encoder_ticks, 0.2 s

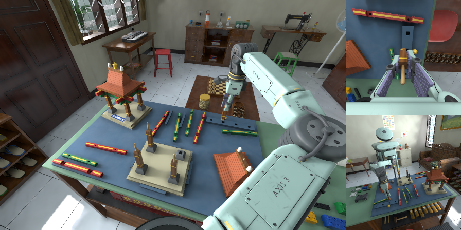R joints 64 102 -84 70 -81 99 -65, 769 -293 144, 1 0 -100, 95 -31 1, 17. Torso joints 610. Base. Camera 240 -5 567, 75 -4 -66, -6 -100 0
2780,3206,1091,2847,1125,3171,1312,17,610,0,0,2048

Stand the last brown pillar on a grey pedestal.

2829,3217,1116,2977,1154,3176,1399,0,610,0,0,2048
